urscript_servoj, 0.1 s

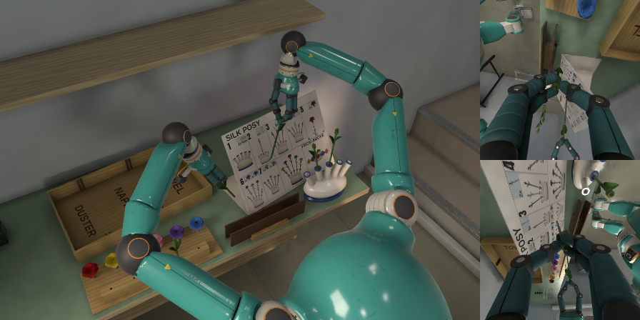R joints 152 77 -101 74 -50 104 36, 521 -276 329, -6 22 -97, -100 6 7, 0, tips 0 -5 144, 12 9 147, -12 13 148. L joints 130 55 -71 84 -55 84 59, 509 6 267, -9 -43 -90, 99 -9 -6, 0, tips 0 7 145, 12 -11 147, -12 -10 147. Torso joints 375. Base. Camera -146 535 1159, 52 -49 -70, -70 -72 -1
servoj([2.6564, 1.3442, -1.7674, 1.2886, -0.8690, 1.8154, 0.6220]) # right
rq_move(255) # right
set_thumb([0.000, -0.005, 0.144]) # right
set_index([0.012, 0.009, 0.147]) # right
set_middle([-0.012, 0.013, 0.148]) # right
servoj([2.2756, 0.9574, -1.2398, 1.4736, -0.9679, 1.4743, 1.0277]) # left
rq_move(255) # left
set_thumb([0.000, 0.007, 0.145]) # left
set_index([0.012, -0.011, 0.147]) # left
set_middle([-0.012, -0.010, 0.147]) # left
set_torso([0.375])
set_base([0.000, 0.000, 0.0000])

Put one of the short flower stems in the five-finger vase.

servoj([2.6562, 1.3459, -1.7679, 1.2887, -0.8693, 1.8156, 0.6205]) # right
set_thumb([0.000, 0.000, 0.142]) # right
set_index([0.012, 0.007, 0.146]) # right
set_middle([-0.012, 0.007, 0.146]) # right
servoj([2.2767, 0.9549, -1.2405, 1.4720, -0.9685, 1.4749, 1.0287]) # left
set_thumb([0.000, 0.001, 0.142]) # left
set_index([0.012, -0.006, 0.145]) # left
set_middle([-0.012, -0.005, 0.145]) # left
set_base([0.000, -0.001, -0.0038])
